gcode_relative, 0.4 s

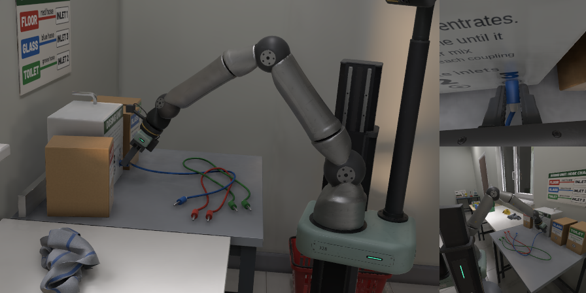R 86 -660 58, 13 -55 -82, -97 -24 0, 16. Base. Camera 1587 112 615, -91 -29 -28, -31 95 6

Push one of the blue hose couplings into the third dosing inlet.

G91 G1 X0.0 Y0.0 Z0.0 A0.0 B0.0 C0.0 S34.3
